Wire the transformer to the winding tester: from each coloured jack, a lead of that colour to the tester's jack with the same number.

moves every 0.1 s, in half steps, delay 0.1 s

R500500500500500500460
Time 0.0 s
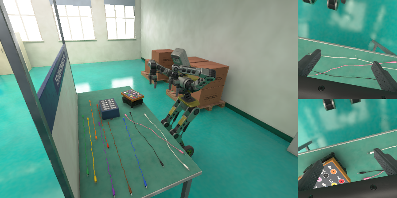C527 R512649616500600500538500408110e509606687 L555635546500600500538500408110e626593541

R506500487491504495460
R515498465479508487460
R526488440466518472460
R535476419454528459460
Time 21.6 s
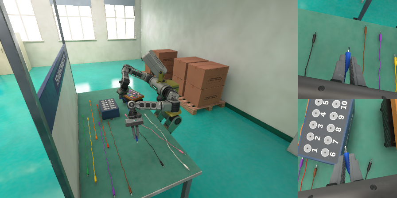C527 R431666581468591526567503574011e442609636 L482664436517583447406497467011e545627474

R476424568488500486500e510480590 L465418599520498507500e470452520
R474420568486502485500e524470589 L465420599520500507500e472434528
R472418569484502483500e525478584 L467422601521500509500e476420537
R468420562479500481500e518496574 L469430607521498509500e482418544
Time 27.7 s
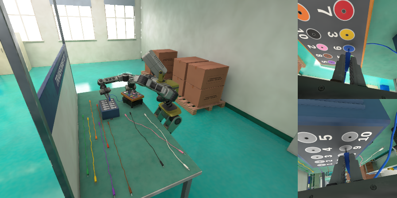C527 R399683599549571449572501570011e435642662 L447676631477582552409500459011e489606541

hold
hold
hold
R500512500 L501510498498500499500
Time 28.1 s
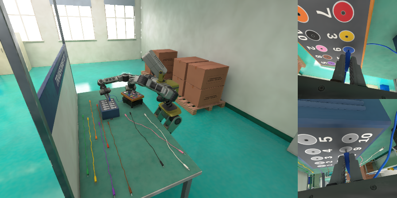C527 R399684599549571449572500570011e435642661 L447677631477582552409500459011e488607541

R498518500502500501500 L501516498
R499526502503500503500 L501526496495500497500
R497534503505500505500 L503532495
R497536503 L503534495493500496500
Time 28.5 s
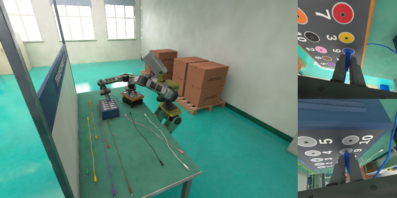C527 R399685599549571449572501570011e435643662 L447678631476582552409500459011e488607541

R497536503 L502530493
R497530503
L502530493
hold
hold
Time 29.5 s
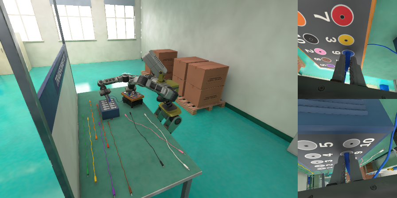C527 R398686599550571449571500570011e435644661 L447679631476582552409500458011e488608541

hold
hold
hold
R500500500500500500514 L500498500500500500513
hold
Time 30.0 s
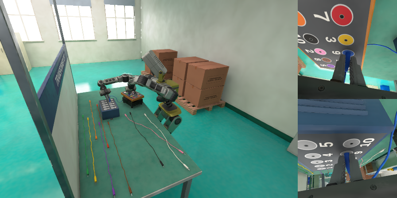C527 R398686599549571450571500570011e435644661 L447679631477582552409500459011e488607542

hold
R499498502 L501498498
R488478511 L505476488
R479450522 L511448477
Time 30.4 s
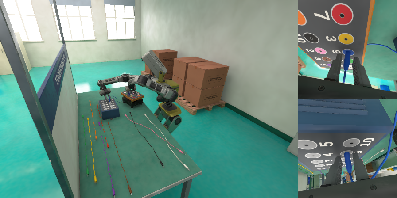C527 R398686599549571450571500570025e435644661 L447678631477582552409500459024e488607541

R470420530 L519426452498500499500
R471408532504500501500 L527420434495500495500e536464437
R499430511511502503500 L526440430490500494500
R533462485516502506500 L525468434490500492500
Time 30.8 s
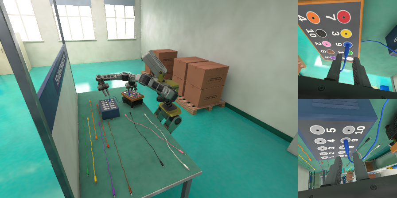C527 R393671605549571450572500570025e434637655 L451664621478583550409500459024e494600531

R550480475516502508500e511474553 L522482439489498490500
R556480468519502510500e512470538 L524484432487498491500
R572470457526504512500e513462526 L533486409483498488500
R588462449530504513500e511454510 L539490385478498485500e545486441
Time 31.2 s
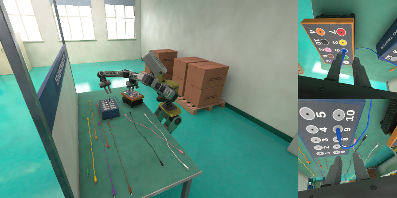C527 R402664600544580459573495568025e436631664 L456658607482588543409502458024e500597521

R597458443532506515500e510448491 L543492374475498483500e551490438
R599460442533506517500e509444471 L544496372473498484500e551494442
R599460442533506518500e511440454 L544502372473498482500e552498446
R597460443533506517500e513438437 L544506372473498482500e551500448
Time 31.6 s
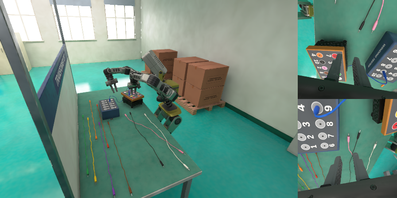C527 R421656589532592478576488563025e438620663 L465656582492596527410505456024e510595508

R595462443533506517500e519438425 L544512370473498484500e551504450
R592468446532506519500e526440415 L544518370473498484500e551508454
R585484452532506519500e530448414 L544524372473496484500e548512459
R574502459532508519500e532458414 L545526373473496484500e546514462
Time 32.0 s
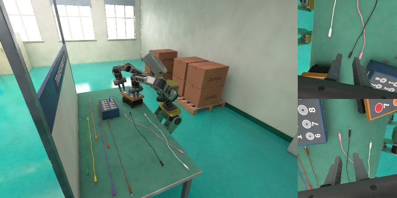C527 R442648577518598500581485557025e442607647 L474658555503600509412507454024e521596497

R558524467532508519500e533474416 L543528374471498484500e545516464
R547542472532506521500 L542532372471498484500e543520467
R534564479530506521500 L542532372473498484500e542522469
R523584486530506521500 L543530374473496484500
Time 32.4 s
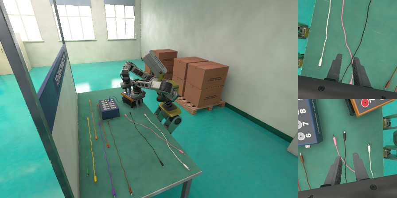C527 R454651570506598520586485549025e449600629 L482663531513599493413508451024e532600489

R511604493530506521500 L541534376471496484500
R503614497531506523500e516542424 L541538376471498484500e537528474
R500620500529506524500e519550421 L541542376472498486500e535528477
R500618500527506524500e521562420 L542544378472498486500e532530478
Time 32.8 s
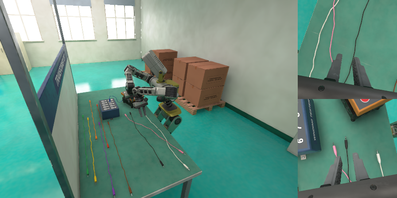C527 R458673568490589545590490541025e453606612 L493671502526593473416508447024e540606482

R500612500526504522500e525570426 L538550381472498486500e527542477
R500600500523504519500e521582437 L538554381472498486500e524558473
R500576500518502516500e512576458 L539558383472500486500e524568473
R500550500511502512500 L537560386472500486500e523570476
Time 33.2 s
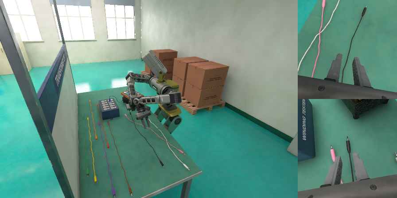C527 R458694568479577560593496537025e458622596 L500680480534584458417506444024e547616477

R500524500 L538562388472498486500e520570481
L537560390472498488500e515566486
L534556397472500488500e516558490
R500500500 L530550406477502489500e509546494
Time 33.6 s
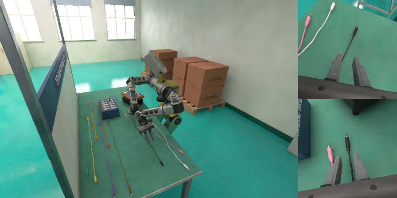C527 R458703568475571566593500535025e459629593 L510694453544569443419503442024e552630473

L525540428482500492500e507536496
L515526451486500495500e501528498
L506514474e502512500
hold
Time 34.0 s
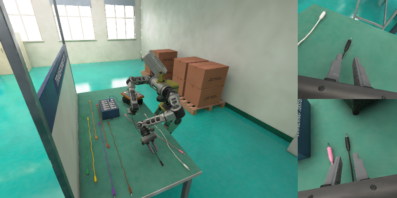C527 R458703568475571566593500536025e459628593 L515703438548558434419501441024e553638472

hold
hold
R495504514502496501500 L510504489
R490508527505492503500 L521508476
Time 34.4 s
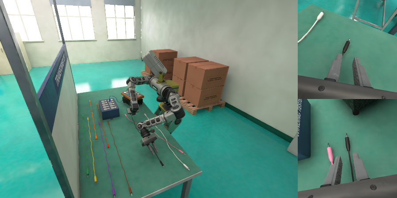C527 R458703568475571566593500536025e459629593 L515703437548558434419500442024e553638472

R486510543507490502500 L532510463
R484512551509490504500 L536514456e537518499
R484518551509488504500 L536518456e533520500
R486522543507490502500e481512515 L532524463e523518501
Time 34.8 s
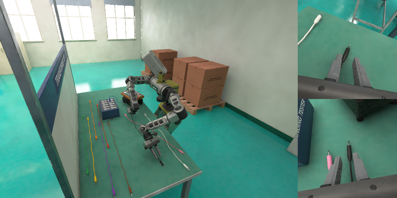C527 R456705576469567567591500542025e456627596 L521705430548558434419500442024e559641472

R492524525504494501500e483524513 L519524479
R496524509e489528505 L506524492
R500520502 L500520498
R500516500 L498516500
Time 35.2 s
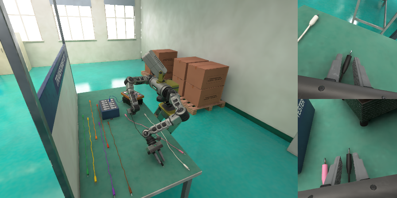C527 R454710582465564568589500546025e453631598 L526710424548558434419500442024e561643472

hold
hold
R501504498500500500476 L500504500500500500476
hold
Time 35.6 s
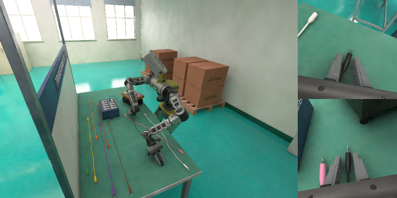C527 R454712582465564568589500546025e453633598 L526712424548557433419500442024e560644472

R500504500
hold
hold
hold
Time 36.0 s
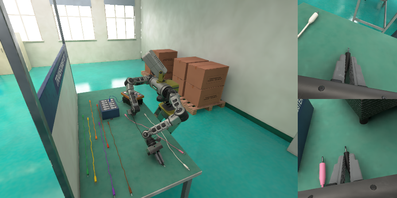C527 R454712582464564568589500546011e453633598 L526712425548557433419500441011e560644472

R502474493497500497500 L494474508504500501500
R504442491493500496500 L489442521507502502500
R494414510486500495500 L480414544512502505500
R483404533484502494500 L471406565516504506500
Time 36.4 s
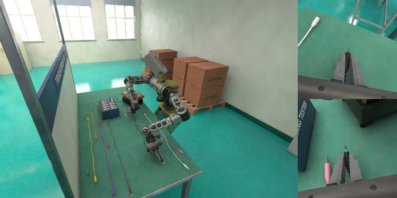C527 R454704581465567566589500547011e452629599 L524704428547560435418501442010e563642472

R475406548481502490500e470416596 L460406580518504506500
R474416554483500490500 L461412584518506508500
R479432548486500493500 L466426572516506506500
R481446538488502495500 L471440559514504505500e482466500
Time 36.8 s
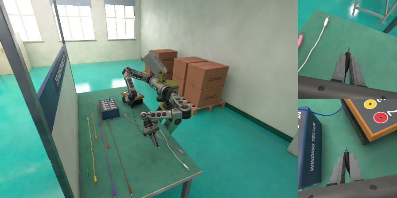C527 R450687590470576557589501546011e446612619 L517687442541569441416503445010e566639473

R483452533490502494500 L472448552512502505500e482446502
R479444540488500495500 L470438561512504507500e479432507
R475430549484500494500e507464601 L465424577516506508500e477422514
R473420556482500492500e524454612 L459412584519506510500e472418519
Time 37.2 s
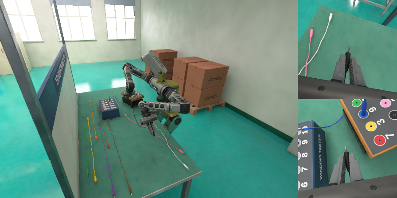C527 R445673599474583548589501546011e444605636 L510672457535577447414504449010e562629473

R471418559483500490500e528464613 L458410587519506510500e471422524
R471416557483500490500e526484611 L458410587519508512500e469426526
R469416559481502490500e532490605 L456412589519508512500e470432530
R463414559477502489500e541494597 L457416593519508512500e467438533
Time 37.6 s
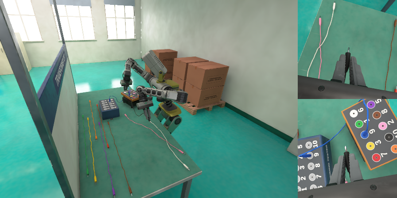C527 R439655612480591536589501545011e449598661 L501653475526586457411504455010e557612478

R455412552474502488500e533506584 L459422599519508510500e463442534
R449420542470500487500e518518564 L462432604519508510500e464444538
R443432527468500485500 L465446608520506507500e467446541
R441448511467502483500 L469458607520506505500e466456539
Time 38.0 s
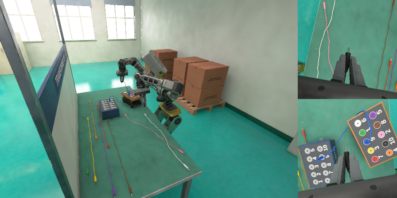C527 R429638622490598516590502544011e456599679 L493637497517593468408503460010e549599485

R440462498467502483500 L470470604520506505500e466464535
R441474488469500485500 L475480605519506503500e465472533
R448482482472500488500 L478488609521506503500e465476533
R465492484482502492500 L479494614521506503500e462476536
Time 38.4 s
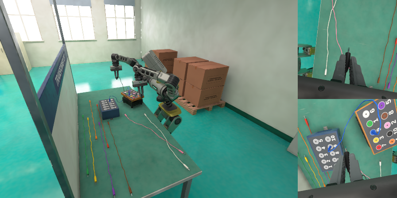C527 R417630621502600492590501543011e454602680 L487631520513597480406506465010e542591494

R485496491 L477496623523504502500e453482534
R498500499498500500500 L477496631523504502500
R500500500 L476496634524506504500
L476496636524506504500e451486551
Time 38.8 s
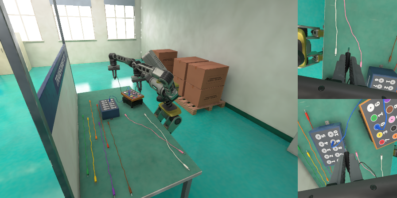C527 R413629620504599486590502543011e452603679 L482629547511599495405509470010e532586502

L476496636524506504500e449488554
L474496634524506504500e440502550
L474496634524506504500e427518545
L474496634524506506500e421528546
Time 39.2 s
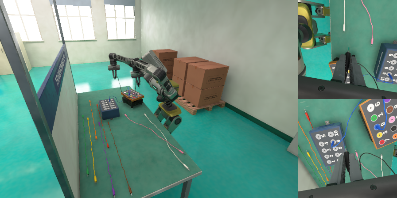C527 R413629620504599486590502543011e452603679 L477628576508599511403511476010e520584514

L474496634524506506500e422534552
R491500496495500497500 L476496628524506506500
R479498489488500493500 L478496619522504505500
R462502479479500489500 L479500606520504505500
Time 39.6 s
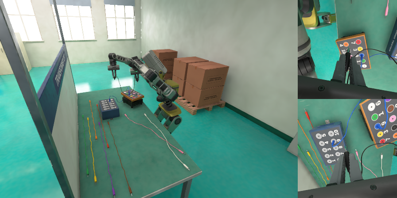C527 R413629619505599485590502543011e452604678 L473628601506597525402511482010e505590526

R450508473470502487500 L480508594518504506500e476512551
R443520471467502483500 L480520583518504508500e481514540
R445534470465502484500 L482534579521504509500e481518530
R452564475468500485500 L487556563521504509500
